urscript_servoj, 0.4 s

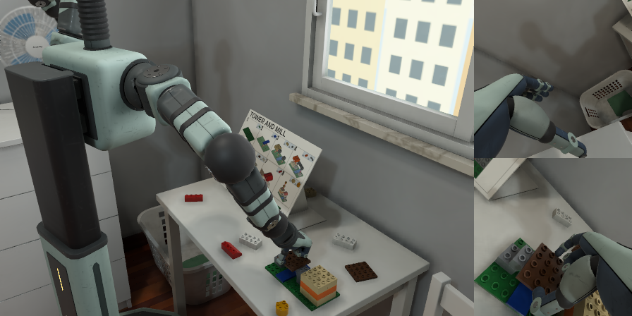R joints 104 110 17 108 -8 14 -94, 264 -456 54, 5 12 -99, 96 -27 2, 37, tips 12 6 94, 13 72 95, 5 38 53, -8 36 47. L joints 157 -2 -95 132 -74 -26 -45, 274 429 466, 0 0 -100, -100 0 0, 81, tips 13 10 103, 18 -89 104, 3 -90 105, -11 -90 102. Torso joints 800. Base. Camera -511 -960 792, 67 61 -43, 67 -75 -1
servoj([1.8169, 1.9180, 0.2888, 1.8895, -0.1384, 0.2373, -1.6351]) # right
rq_move(139) # right
set_thumb([0.012, 0.006, 0.094]) # right
set_index([0.013, 0.072, 0.095]) # right
set_middle([0.005, 0.038, 0.053]) # right
set_ring([-0.008, 0.036, 0.047]) # right
servoj([2.7323, -0.0351, -1.6659, 2.3058, -1.2829, -0.4484, -0.7909]) # left
rq_move(0) # left
set_thumb([0.013, 0.010, 0.103]) # left
set_index([0.018, -0.089, 0.104]) # left
set_middle([0.003, -0.090, 0.105]) # left
set_ring([-0.011, -0.090, 0.102]) # left
set_torso([0.800])
set_base([0.000, 0.000, 0.0000])

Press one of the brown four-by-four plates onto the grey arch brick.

servoj([1.9143, 1.8904, 0.1604, 1.8463, -0.1654, 0.2375, -1.6255]) # right
rq_move(184) # right
set_thumb([0.012, 0.020, 0.093]) # right
set_index([0.014, 0.059, 0.093]) # right
servoj([2.7295, -0.0450, -1.6616, 2.3060, -1.2836, -0.4475, -0.7805]) # left
set_torso([0.799])
set_base([0.000, 0.000, -0.0006])
